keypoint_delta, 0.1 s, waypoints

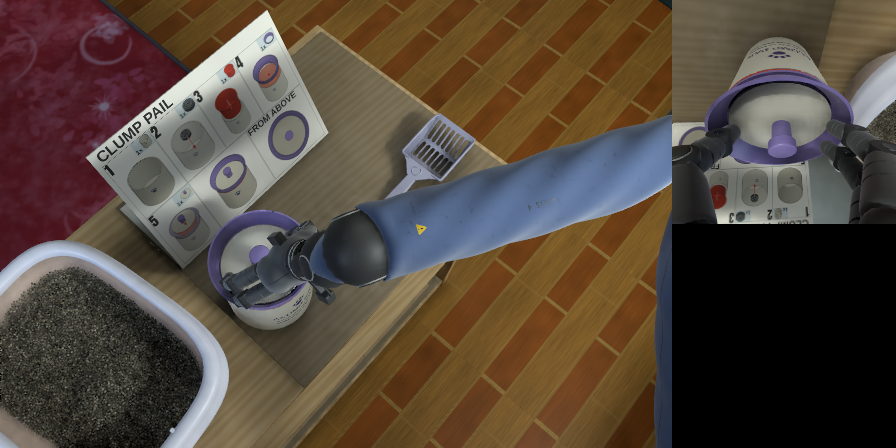R -120 991 362, -43 85 30, -69 -9 -72, 108, tips 0 -68 175, 15 65 178, -15 60 178. Base. Camera 1173, 0 92 40, 100 0 0

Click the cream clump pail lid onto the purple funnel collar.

R500502503509505506492499488t500490499i500498500m500502500 B500500500
